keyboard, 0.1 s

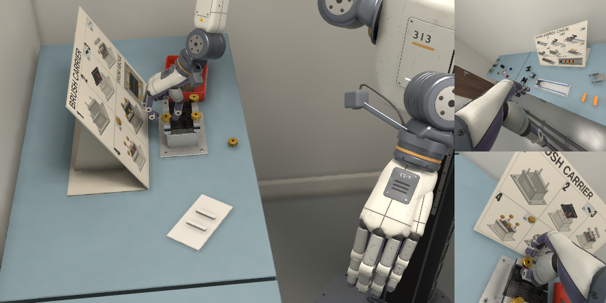R -163 1041 1304, -1 100 0, -100 -1 1, 31, tips 15 23 124, 24 69 125, 6 70 125, -10 40 62, -21 40 55. L 193 713 595, 0 100 0, 52 0 85, 96, tips 15 12 123, 21 -106 124, 4 -106 125, -13 -107 122, -28 -104 102. Camera 1998, -1 66 75, 100 1 0

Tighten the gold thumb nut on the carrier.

R> d1 q11 ring 0 0 2
